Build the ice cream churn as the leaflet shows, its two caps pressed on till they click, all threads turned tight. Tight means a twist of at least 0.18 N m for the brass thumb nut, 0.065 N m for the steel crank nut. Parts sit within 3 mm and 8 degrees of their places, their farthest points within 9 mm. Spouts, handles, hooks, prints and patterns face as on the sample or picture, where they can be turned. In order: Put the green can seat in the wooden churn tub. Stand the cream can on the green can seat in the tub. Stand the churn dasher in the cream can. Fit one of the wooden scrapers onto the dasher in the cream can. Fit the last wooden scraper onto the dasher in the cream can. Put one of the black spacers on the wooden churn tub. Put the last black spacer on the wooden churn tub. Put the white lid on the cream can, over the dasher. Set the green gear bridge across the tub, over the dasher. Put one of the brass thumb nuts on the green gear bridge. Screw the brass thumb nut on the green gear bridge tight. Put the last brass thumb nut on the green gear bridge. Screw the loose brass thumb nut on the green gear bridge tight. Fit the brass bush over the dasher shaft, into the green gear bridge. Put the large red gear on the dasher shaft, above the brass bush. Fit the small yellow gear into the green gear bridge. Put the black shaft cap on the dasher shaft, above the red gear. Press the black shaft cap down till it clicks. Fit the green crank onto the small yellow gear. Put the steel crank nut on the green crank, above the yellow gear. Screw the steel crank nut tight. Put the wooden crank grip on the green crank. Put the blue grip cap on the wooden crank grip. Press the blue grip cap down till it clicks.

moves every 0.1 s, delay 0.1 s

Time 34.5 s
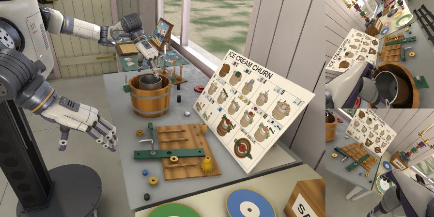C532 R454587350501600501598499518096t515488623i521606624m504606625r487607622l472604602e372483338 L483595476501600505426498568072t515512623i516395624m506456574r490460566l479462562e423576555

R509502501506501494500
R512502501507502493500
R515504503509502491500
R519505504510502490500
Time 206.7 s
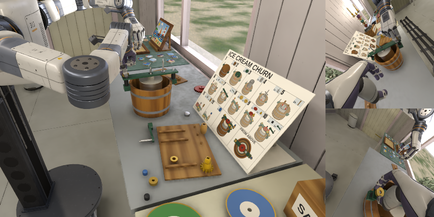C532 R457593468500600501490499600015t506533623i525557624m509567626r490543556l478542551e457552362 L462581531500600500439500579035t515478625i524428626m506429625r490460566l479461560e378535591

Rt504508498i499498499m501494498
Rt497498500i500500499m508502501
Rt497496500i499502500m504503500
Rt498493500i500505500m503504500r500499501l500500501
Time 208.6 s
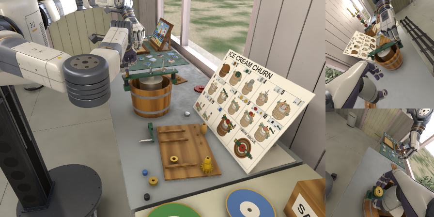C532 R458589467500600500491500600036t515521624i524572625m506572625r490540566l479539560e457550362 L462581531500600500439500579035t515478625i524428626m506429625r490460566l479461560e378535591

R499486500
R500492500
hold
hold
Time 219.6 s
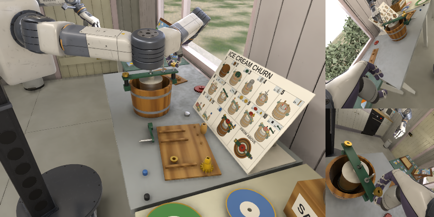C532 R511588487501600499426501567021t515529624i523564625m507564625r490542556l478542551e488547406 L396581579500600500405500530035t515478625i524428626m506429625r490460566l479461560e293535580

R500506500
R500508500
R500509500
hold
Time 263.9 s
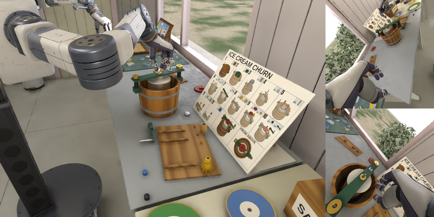C532 R496582453500600500580500560017t515531624i523562625m506562625r490540566l478539559e457540355 L418582571500600500412500547035t515478625i524428626m506429625r490460566l479461560e320535593

B503508422
B502509419
B501509415
B501509414
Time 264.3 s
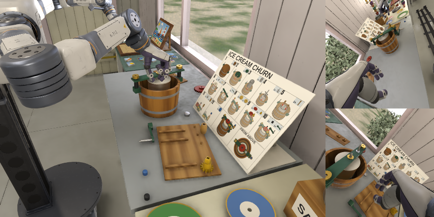C532 R493581429500600500590500544017t515531624i523562625m506562625r490540566l478539559e438540341 L439581559500600500423500563035t515478625i524428626m506429625r490460566l479461560e344535599

B500509415
B500510417
B500509421
B499508426
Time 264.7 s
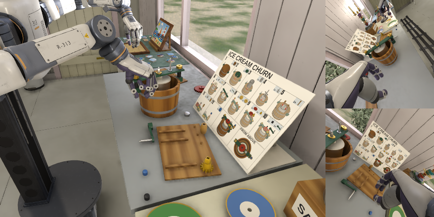C532 R479581396500600500598500518017t515531624i523562625m506562625r490540566l478539559e399540325 L462581536500600500443500582035t515478625i524428626m506429625r490460566l479461560e385535599

B498507430
B498506437
B498505445
B499504456
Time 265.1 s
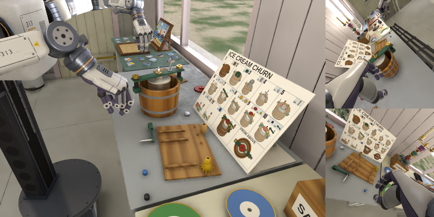C532 R465581377500600500600500500017t515531624i523562625m506562625r490540566l478539559e378540321 L473581518500600500458500591035t515478625i524428626m506429625r490460566l479461560e404535595

B499504465
B499503475
B499501486
hold
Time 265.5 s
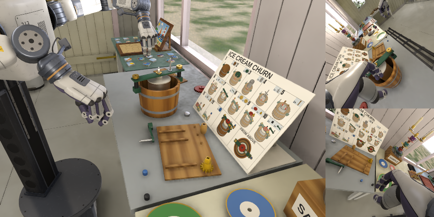C532 R454581366500600500599500489017t515531624i523562625m506562625r490540566l478539559e361540320 L478581505500600500468500595035t515478625i524428626m506429625r490460566l479461560e419535589

hold
hold
hold
hold
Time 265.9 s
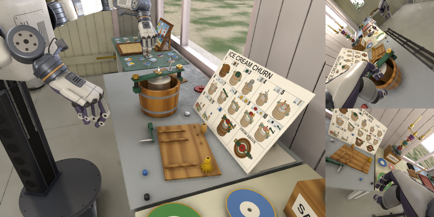C532 R454581366500600500599500489017t515531624i523562625m506562625r490540566l478539559e361540320 L478581505500600500468500595035t515478625i524428626m506429625r490460566l479461560e419535589

hold
L509498502500496500500t500502500i500498500m500498500
L521498506500492500500
L536505510500488500500m500498500
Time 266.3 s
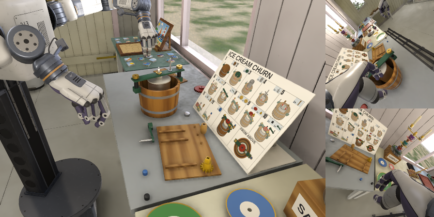C532 R454581366500600500599500489017t515531624i523562625m506562625r490540566l478539559e361540320 L480581505500600500466500594037t515479625i524427626m506428625r490460566l479461560e419535589

L545515513500485500500
L554524515500481500500
L559527517500479499500e522502484
L562528517500478499500
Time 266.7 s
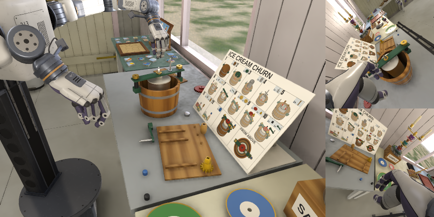C532 R454581366500600500599500489017t515531624i523562625m506562625r490540566l478539559e361540320 L494585509499600500450500587039t515480625i524426626m507426625r490460566l479461560e424536586

L562528517501478499500
L562529517501478499500
L562529518500478499500
L562530518500478499500e531511467
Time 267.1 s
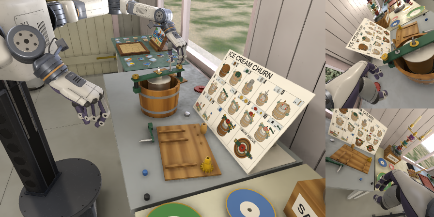C532 R454581366500600500599500489017t515531624i523562625m506562625r490540566l478539559e361540320 L520598516499600500425500567039t515480625i524426626m507426625r490460566l479461560e436539575

L561532517500478499500e533512461
L558536516501478499500
L552541514501478499500
L541545511501480499500
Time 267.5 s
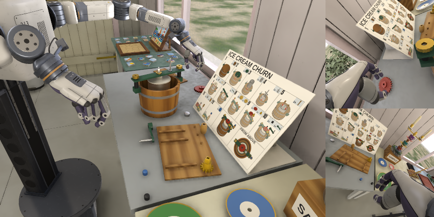C532 R454581366500600500599500489017t515531624i523562625m506562625r490540566l478539559e361540320 L543610523499600500410499543039t515480625i524426626m507426625r490460566l479461560e448546559

L528545507500483499500
L516539505500487499500
L508531502501492499500
L503518501501496499500
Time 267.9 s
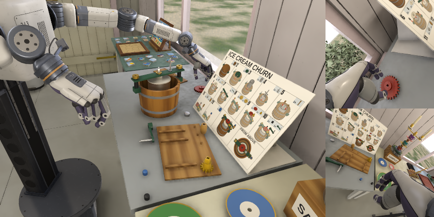C532 R454581366500600500599500489017t515531624i523562625m506562625r490540566l478539559e361540320 L553626525499600499403499523039t515480625i524426626m506426625r490460566l479461560e453555547

hold
hold
hold
L500503500
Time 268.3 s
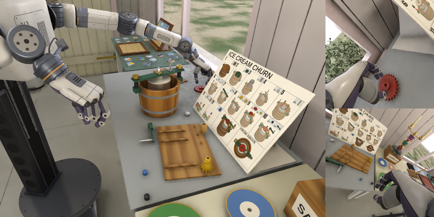C532 R454581366500600500599500489017t515531624i523562625m506562625r490540566l478539559e361540320 L553629525500600500402500522039t515480625i524426626m506426625r490460566l479461560e453557546

L500507500
L499513500
L500515500t500493500i500506500m500505500
L500515500
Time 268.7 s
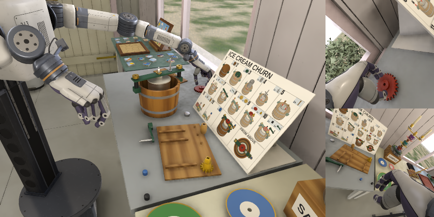C532 R454581366500600500599500489017t515531624i523562625m506562625r490540566l478539559e361540320 L553633525500600500402500521036t515479625i524428626m506427625r490460566l479461560e453559544

L500512500t500494500i500507500m500505500
L500508500t500494500i500507500m500505500
Lt500500499i500504500m500505500
Li499501499m500502500
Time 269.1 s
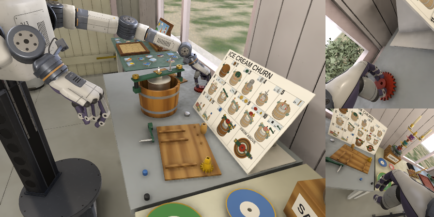C532 R453581366500600500599500489017t515531624i523562625m506562625r490540566l478539559e361540320 L553636525500600500402500521025t515474625i524434626m507433626r490460566l479461560e453561542

Lt501494498i499504498m500501499r500500499
Lt501488498i499505499m500502499r500500497l500500498
L499500500t501485497i499507499m500504498l501500497
L499497500r500500497
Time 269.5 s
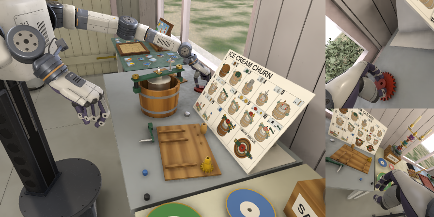C532 R453581366500600500599500489017t515531624i523562625m506562625r490540566l478539559e361540320 L553636525500600500402500521024t515472624i524434626m507434625r490460564l479461558e453561543

L500491500i499508498r500500497l501499497
L501483500r500500497e501485507
L500482501t502488497r500500497l500500498
L500488500r500500497l500500498
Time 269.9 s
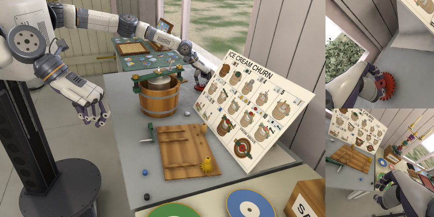C532 R454581366500600500599500489017t515531624i523562625m506562625r490540566l478539559e361540320 L553632525500600500402500522023t514472624i524435626m507434625r490460561l479460555e453559544

hold
Lr500499498l500499498
L500500500
hold
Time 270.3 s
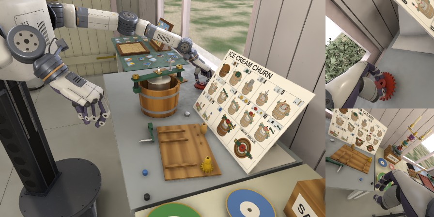C532 R454581366500600500599500489017t515531624i523562625m506562625r490540566l478539559e361540320 L553630525500600500402500522023t514472624i524435626m507434625r490459558l479459552e453557545

Lr499499498l500499499
hold
hold
L496493504500501500500r500498499l500500499
